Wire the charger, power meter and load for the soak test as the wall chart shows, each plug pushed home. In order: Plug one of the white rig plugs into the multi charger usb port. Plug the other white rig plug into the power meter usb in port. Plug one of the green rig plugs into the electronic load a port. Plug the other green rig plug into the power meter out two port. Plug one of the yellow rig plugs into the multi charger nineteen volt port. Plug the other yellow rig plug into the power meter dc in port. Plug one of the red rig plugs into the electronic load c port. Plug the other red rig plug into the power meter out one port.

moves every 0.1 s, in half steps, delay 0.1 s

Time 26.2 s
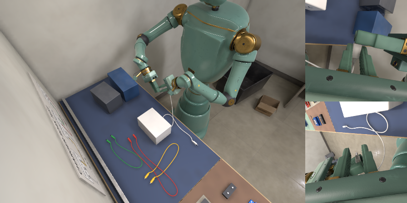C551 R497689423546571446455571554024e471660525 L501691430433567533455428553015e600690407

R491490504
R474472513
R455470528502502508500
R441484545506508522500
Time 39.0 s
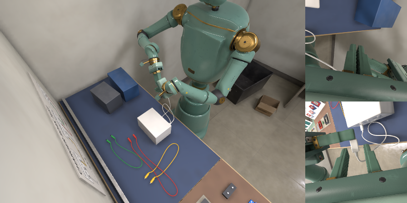C551 R499684433518567428455571555030e471661541 L495689427456571555456429555003e583683405

R506518481
R504512489
hold
hold
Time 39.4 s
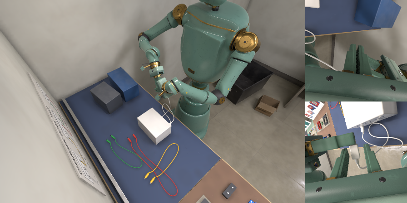C551 R500688429518567428455570555030e472664537 L495689427456571555456429555003e583683405

hold
R500498500500500500470
hold
hold
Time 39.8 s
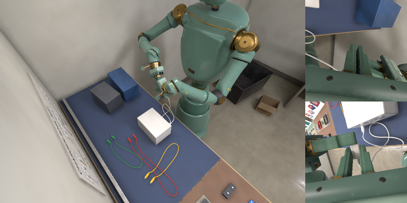C551 R501688428518567428455571554015e472664537 L495689427456571555456429555003e583683405

hold
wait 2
L502498501500500500521
hold
hold
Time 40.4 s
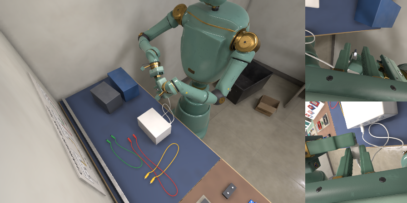C551 R501688428518567428455571555015e472664537 L495689427456571555456429555024e583683405

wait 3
Re506510501
Re521532500
Re534548496
Re542556493
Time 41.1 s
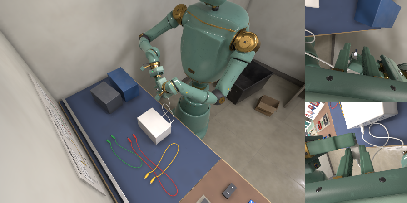C551 R500688428518567428455571555015e474667537 L495689427456571555456429555024e583683405

R502500501500500500500e549556490
Re544546490
hold
hold
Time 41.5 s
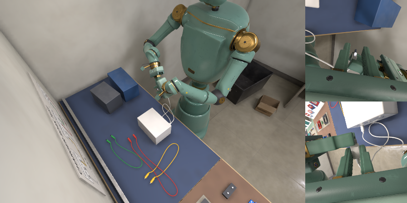C551 R501688429519567428455571554015e483678535 L495689427456571555456429555024e583683405

hold
hold
L502496496
L505482482
L513468464498500499500
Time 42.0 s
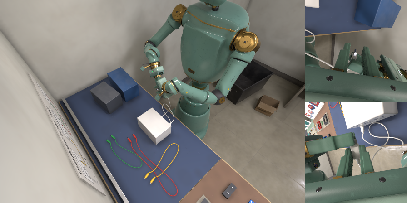C551 R501688429518567428455571555015e484678535 L495689427456571555456429555024e583683405

L525476441485496499500
R498502504 L537492427470490497500e530486462
R488514523506500506500 L544510428458488498500e539498474
R472528546512500511500 L545522429453488499500e545504481
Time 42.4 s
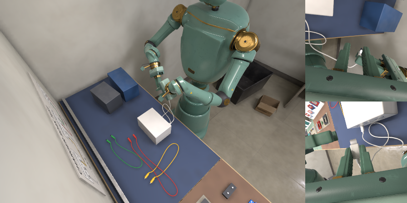C551 R500688429518567428455571555015e484678536 L500685415455576546453436561024e587679397

R457542570519500515500 L544528431449490502500e550510488
R447554585523502517500 L544528431446492503500e550514495
R441560596525502521500 L545528429445494504500e555518503
R441562600527502522500 L545526429447496505500e561520506
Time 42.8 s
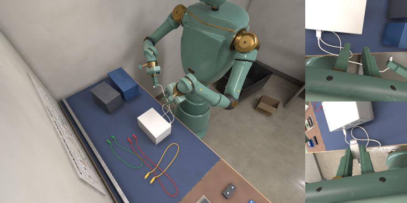C551 R492697442511577437449559563015e482675546 L509690400451586512449460576024e597681395

R442562603527500522500 L544522433449500506500e564518508
R442562603530502521500 L542520436451502507500
R442560603530502521500 L534516446457502508500
R441560604529502522500 L527512458467502507500
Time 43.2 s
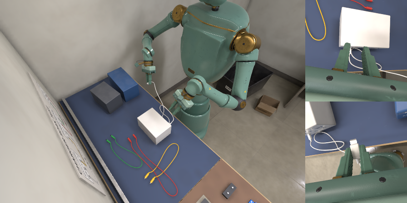C551 R480710463498588453442537572015e481670561 L518695386447582480450488586024e610684396

R439560603527502522500 L514506478482502504500
R439560599528502520500 L506502494
R438564585524502518500
R442564564521502516500
